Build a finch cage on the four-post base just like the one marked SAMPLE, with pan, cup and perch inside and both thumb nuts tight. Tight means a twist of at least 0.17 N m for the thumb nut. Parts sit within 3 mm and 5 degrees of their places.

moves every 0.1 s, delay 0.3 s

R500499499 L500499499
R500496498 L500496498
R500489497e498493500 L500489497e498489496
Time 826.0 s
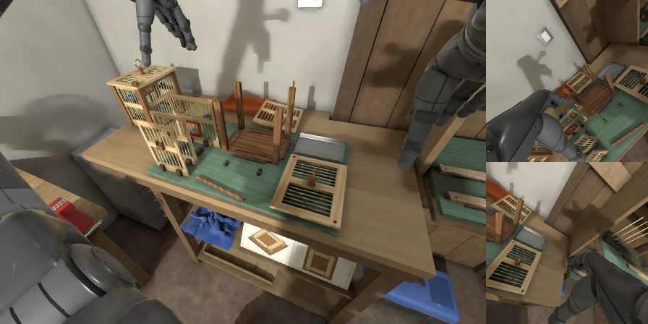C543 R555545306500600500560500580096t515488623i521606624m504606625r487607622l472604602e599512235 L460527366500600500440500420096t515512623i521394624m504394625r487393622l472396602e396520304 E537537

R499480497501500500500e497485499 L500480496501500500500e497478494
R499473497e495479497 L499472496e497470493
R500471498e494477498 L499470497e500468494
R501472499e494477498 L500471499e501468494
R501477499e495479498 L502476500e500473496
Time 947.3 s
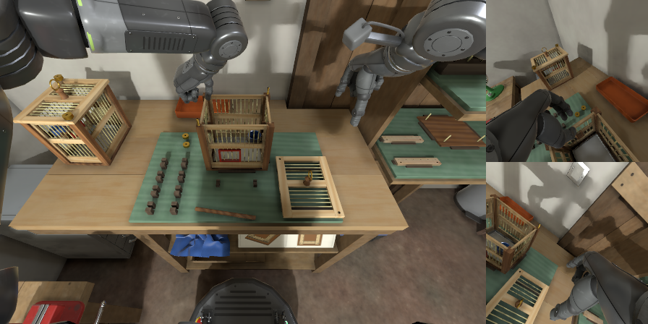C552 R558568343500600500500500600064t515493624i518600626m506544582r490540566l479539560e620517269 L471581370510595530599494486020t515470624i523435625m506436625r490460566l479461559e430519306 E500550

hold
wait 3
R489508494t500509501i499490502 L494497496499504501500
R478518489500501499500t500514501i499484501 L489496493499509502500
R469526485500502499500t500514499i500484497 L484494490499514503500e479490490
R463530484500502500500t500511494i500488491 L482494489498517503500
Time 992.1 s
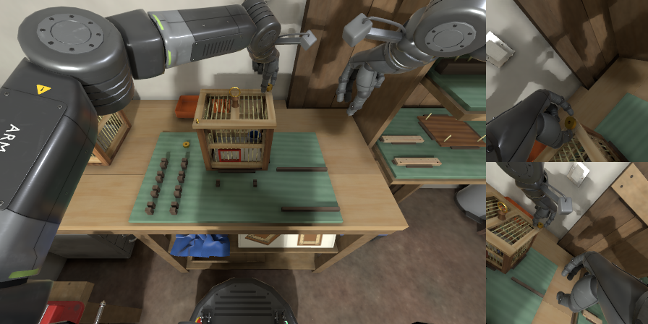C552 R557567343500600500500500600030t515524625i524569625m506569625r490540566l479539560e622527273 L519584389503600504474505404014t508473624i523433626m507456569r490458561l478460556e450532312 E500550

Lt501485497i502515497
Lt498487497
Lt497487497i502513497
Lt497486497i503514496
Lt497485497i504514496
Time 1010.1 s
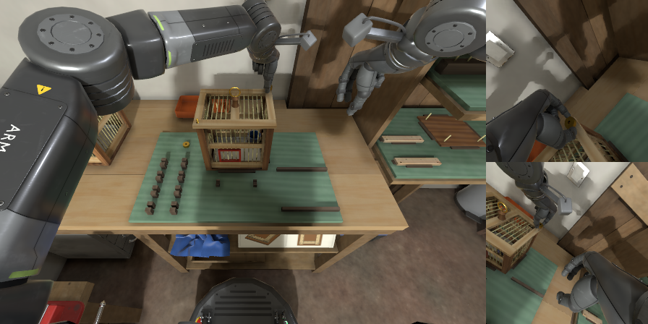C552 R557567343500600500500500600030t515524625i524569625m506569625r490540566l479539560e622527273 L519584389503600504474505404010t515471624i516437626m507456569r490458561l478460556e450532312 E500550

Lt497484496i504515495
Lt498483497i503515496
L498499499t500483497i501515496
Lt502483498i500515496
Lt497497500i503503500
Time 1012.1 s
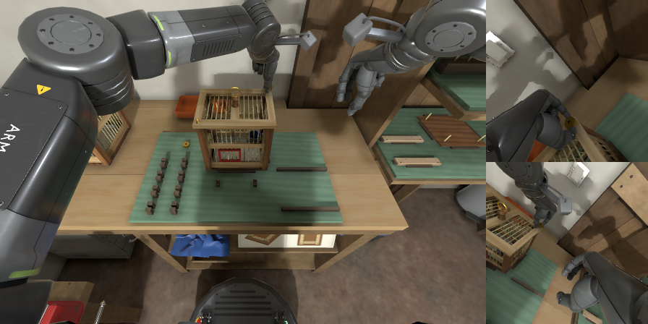C552 R557567343500600500500500600030t515524625i524569625m506569625r490540566l479539560e622527273 L519584389503600504474505404010t515471624i516437625m507456569r490458561l478460556e450532312 E500550

Lt498483496i503515495
Lt499483497i502516495
Li501516496
Lt503484498
Lt497499500i504501500
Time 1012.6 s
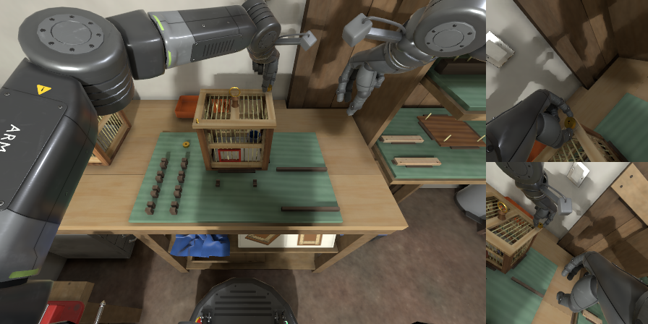C552 R557567343500600500500500600030t515524625i524569625m506569625r490540566l479539560e622527273 L519584389503600504474505404006t506468624i524440625m507456569r490458561l478460556e450532312 E500550

Lt495501500i504498500
Lt496503500i503496500
Lt502506500i498494500
Lt510508500i491492500
Lt516507500i486493500
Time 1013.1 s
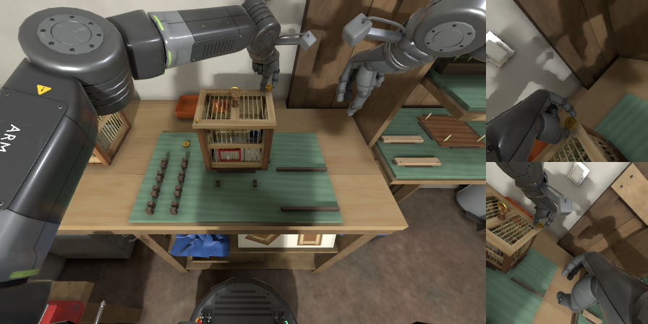C552 R557567343500600500500500600030t515524625i524569625m506569625r490540566l479539560e622527273 L519585389502600504474505404003t500466624i531441626m507456569r490458561l478460556e450532312 E500550

Lt514504500i487497500
Lt508497499i493503499
Lt503490498i499511498
Lt501485497i502515497
Lt498486497i502514497
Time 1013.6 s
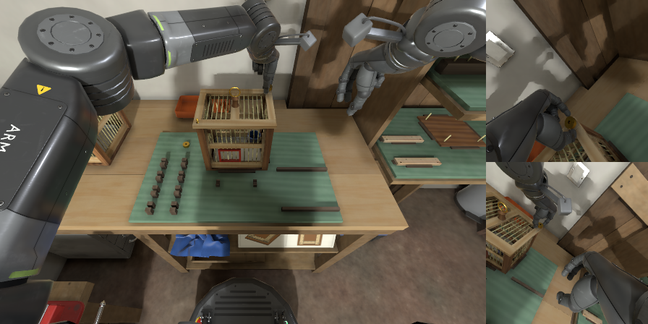C552 R557567343500600500500500600030t515524625i524569625m506569625r490540566l479539560e622527273 L519585389502600504474505404016t515475624i516432626m507456569r490458561l478460556e450532312 E500550

Lt497487497i502514496
Lt497487496i503514495
Lt497486496i504514495
Lt497485496i504514495
Lt498484497i504515496
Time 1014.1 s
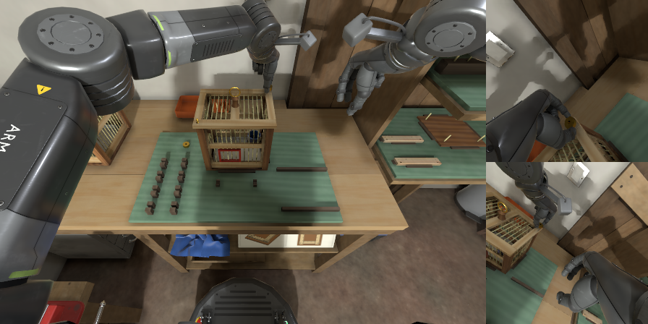C552 R557567343500600500500500600030t515524625i524569625m506569625r490540566l479539560e622527273 L519584389503600504474505404010t514471624i516437626m507456569r490458561l478460556e450532312 E500550

Lt500483497i503515496
Lt501483497i501515496
Li499515495
Lt497498500i503502500
Lt496500500i504499500
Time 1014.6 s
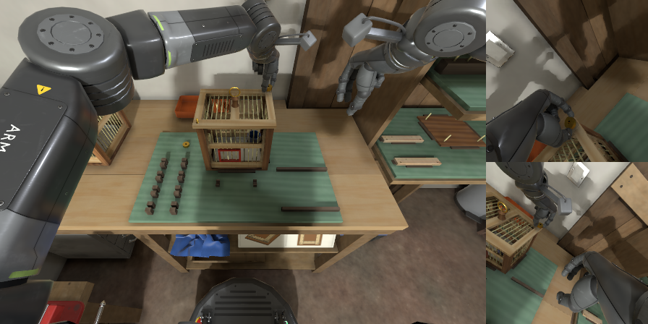C552 R557567343500600500500500600030t515524625i524569625m506569625r490540566l479539560e622527273 L519584389503600504474505404005t506468624i526440626m507456569r490458561l478460556e450532312 E500550

Lt495502500i503497500
Lt499504500i500495500
Lt507507500i494493500
Lt514508500i488493500
Lt515506500i485495500
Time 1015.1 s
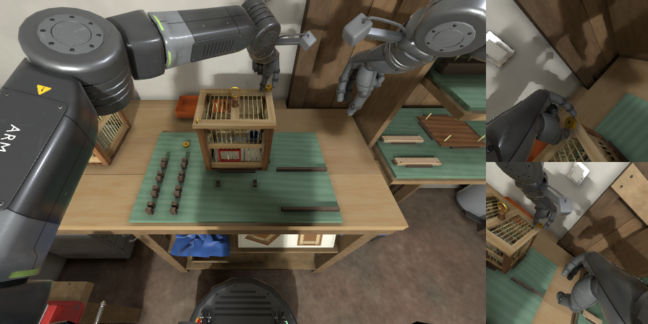C552 R557567343500600500500500600030t515524625i524569625m506569625r490540566l479539560e622527273 L519585389502600504474505404004t499467624i531440625m507456569r490458561l478460556e450532312 E500550

L499499499t510501500i490500500
Lt505493499i497508499
Lt502486497i501514497
Lt501485496i502515496
Lt497486497
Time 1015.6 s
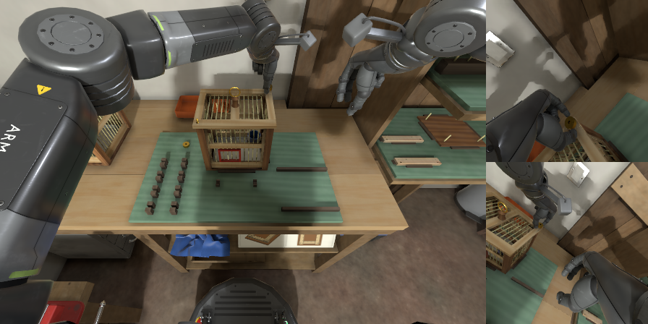C552 R557567343500600500500500600030t515524625i524569625m506569625r490540566l479539560e622527273 L519585389503600504474505404015t516474624i515433626m507456569r490458561l478460556e450532312 E500550

Li503513496
Lt496486497i504514496
Lt497485496i504514495
Lt498484496i504515495
Lt499483497i504515496
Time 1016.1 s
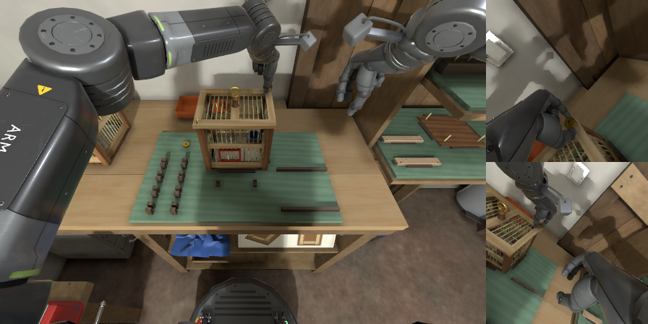C552 R557567343500600500500500600030t515524625i524569625m506569625r490540566l479539560e622527273 L519585389503600504474505404010t513471624i517437625m507456569r490458561l478460556e450532312 E500550

Lt500483497i502515496
Lt502483497i500515496
hold
Lt496499500i503500500
Lt495502500i504497500
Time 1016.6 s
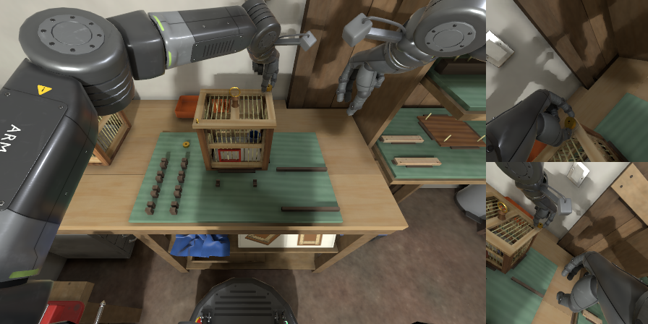C552 R557567343500600500500500600030t515524625i524569625m506569625r490540566l479539560e622527273 L519585389503600504474505404004t505467624i526441626m507456569r490458561l478460556e450532312 E500550

Lt497503500i503496500
Lt504506500i497494500
Lt511508500i489492500
Lt515507500i485493500
Lt513503500i489498500
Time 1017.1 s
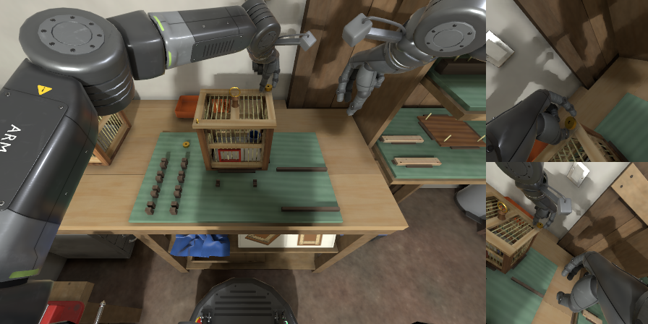C552 R557567343500600500500500600030t515524625i524569625m506569625r490540566l479539560e622527273 L519585389502600504474505404006t499468624i531439625m507456569r490458561l478460556e450532312 E500550

Lt507496499i495505499
Lt503488498i500512498
Lt501485497i502515497
Lt498486497i502514497
Lt497487497i502514496
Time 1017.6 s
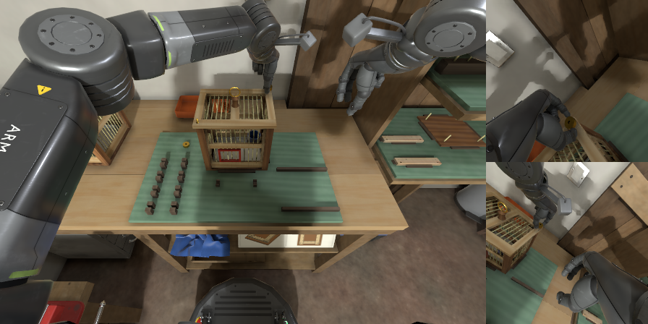C552 R557567343500600500500500600030t515524625i524569625m506569625r490540566l479539560e622527273 L519585389503600504474505404011t517472624i516436625m507456569r490458561l478460556e450532312 E500550

Lt497486496i503514495
Lt497485496i504514495
Lt497484496i504514495
Lt498483497i503514496
Li502515496
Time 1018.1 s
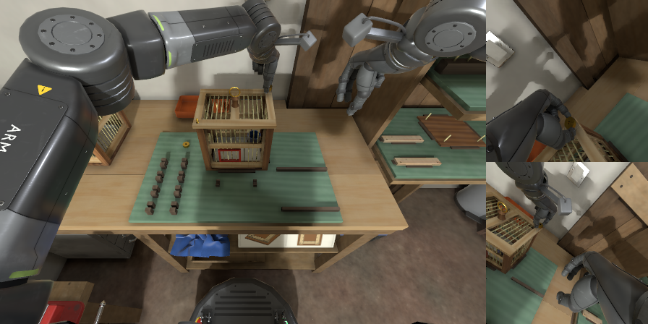C552 R557567343500600500500500600030t515524625i524569625m506569625r490540566l479539560e622527273 L519585389503600504474505404010t513471624i518437626m507456569r490458561l478460556e450532312 E500550

Lt501483497i501515496
Li499515495
Lt496498500i503502500
Lt495501500i504498500
Lt496502500i504497500
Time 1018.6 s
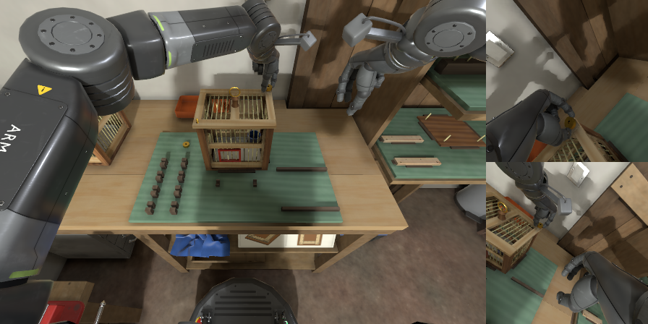C552 R557567343500600500500500600030t515524625i524569625m506569625r490540566l479539560e622527273 L519585389503600504474505404003t504467624i527442626m507456569r490458561l478460556e450532312 E500550

Lt501505500i499495500
Lt508507500i492492500
Lt514508500i486493500
Lt515505500i487495500
Lt510499499i492502499
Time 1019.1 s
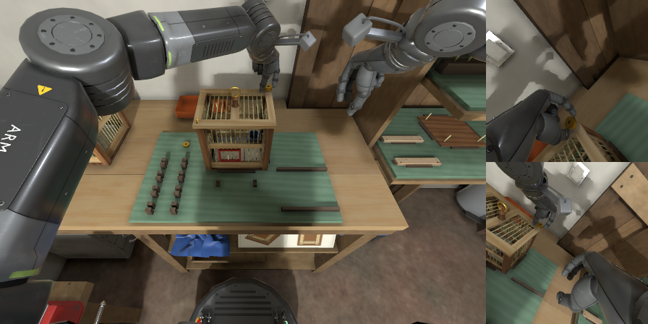C552 R557567343500600500500500600030t515524625i524569625m506569625r490540566l479539560e622527273 L519585389502600504474505404008t500469624i530438626m507456569r490458561l478460556e450532312 E500550

Lt504491498i498509498
Lt501485497i501515497
Lt498486497i502514497
Lt497487497
Lt497487497i503514496
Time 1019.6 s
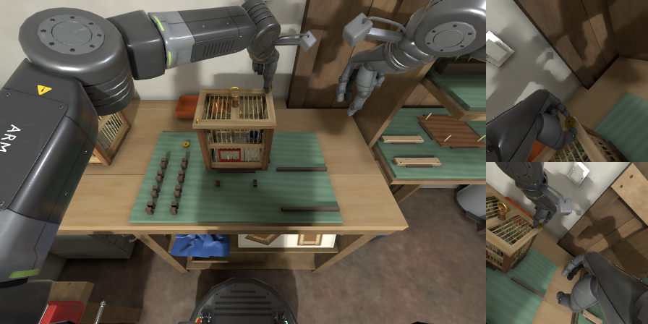C552 R557567343500600500500500600030t515524625i524569625m506569625r490540566l479539560e622527273 L519585389503600504474505404011t517472623i515436625m507456569r490458561l478460556e450532312 E500550

Lt497486497i504514496
Lt498485496i505514495
Lt498484496i505515495
Lt499483497
Lt500483497i500515496
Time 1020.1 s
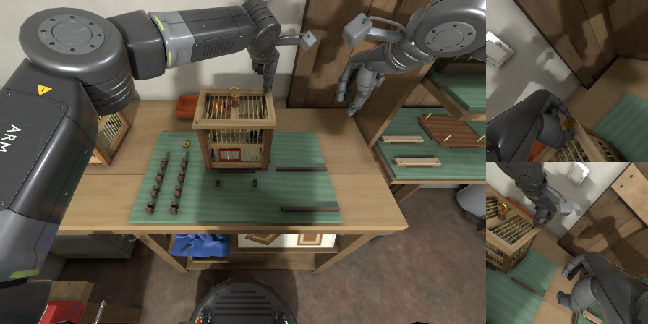C552 R557567343500600500500500600030t515524625i524569625m506569625r490540566l479539560e622527273 L519585389503600504474505404010t512471624i518437626m507456569r490458561l478460556e450532312 E500550

Lt502483498i499515496
Lt497497500i503503500
Lt496500500i504500500
Lt496502500i504497500
Lt499503500i502496500
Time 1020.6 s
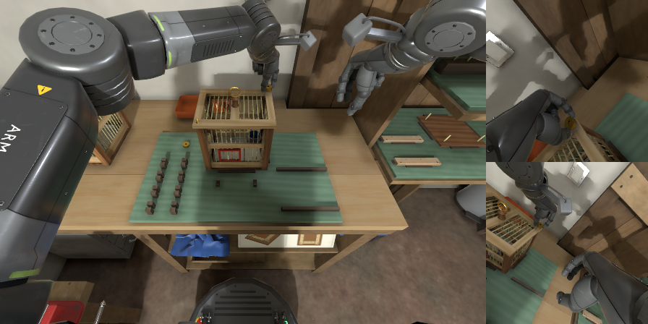C552 R557567343500600500500500600030t515524625i524569625m506569625r490540566l479539560e622527273 L519585389503600504474505404002t503466624i528442625m507456569r490458561l478460556e450532312 E500550

L499499498t505506500i495493500
Lt512508500i488492500
Lt516507500i485494500
Lt512502499i490499499
Lt506494499i496507499
